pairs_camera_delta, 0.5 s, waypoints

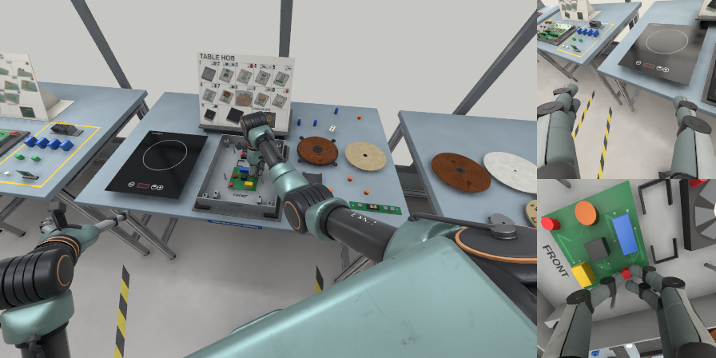R -45 -24 828, 0 61 79, 39 -73 56, 3, tips 0 -12 146, 12 11 148, -12 5 145. L -444 101 516, -42 -19 89, 91 -12 40, 126, tips 0 75 145, 12 -74 147, -12 -74 147. Base. Head -22 52. Camera 1537, 0 -61 -79

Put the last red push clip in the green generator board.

R: position x=+0 y=+0 z=+0 grip=+8 thumb thumb_x=+0 thumb_y=-5 thumb_z=-1 index index_x=+0 index_y=+5 index_z=+0 middle middle_x=+0 middle_y=+5 middle_z=+0 | L: position x=+0 y=+0 z=+0 | base forward=+0 left=+0 turn_left=+0.0
